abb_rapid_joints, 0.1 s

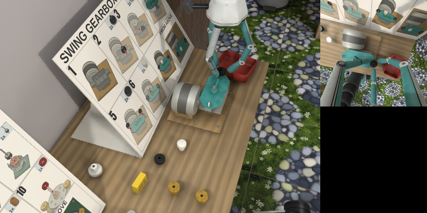R joints 125 59 -113 123 -78 83 -5, 408 -195 95, 0 0 -100, -41 -91 0, 30, tips 0 -22 199, 19 11 199, -19 11 199. Torso joints 261. Camera 371 425 648, 21 -63 -75, -97 -24 -6
MoveAbsJ [124.7,58.5,-113.4,122.7,-77.8,83.3,-5.4], vmax, fine, tool0;
g_MoveTo 30.3;
Set_thumb [0.0,-21.7,199.5];
Set_index [18.8,10.6,199.1];
Set_middle [-18.5,10.6,199.5];
Set_torso [261.5];

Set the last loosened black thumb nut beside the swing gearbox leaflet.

MoveAbsJ [126.3,58.1,-115.4,122.6,-77.3,82.4,31.8], vmax, fine, tool0;
g_MoveTo 30.1;
Set_thumb [0.0,-22.0,198.9];
Set_index [18.2,10.4,199.7];
Set_middle [-18.3,10.2,198.8];
